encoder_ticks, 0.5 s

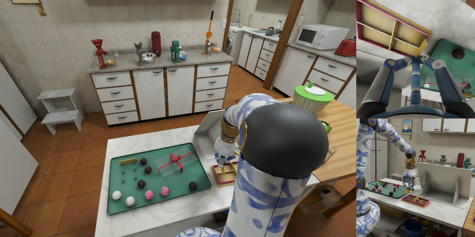R joints 19 8 -6 119 2 52 -108, 398 -149 84, 2 1 -100, 13 99 1, 0, tips 0 -9 147, 6 4 146, -5 4 147. Torso joints 493. Base. Camera 24 130 651, 77 -19 -61, -24 -97 0
2263,2142,1982,3400,2071,2640,816,0,0,-9,147,6,4,146,-5,4,147,493,0,0,2048

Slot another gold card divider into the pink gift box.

2297,2182,1973,3399,2075,2600,711,0,0,3,140,-7,-4,137,8,-5,137,493,0,0,2048
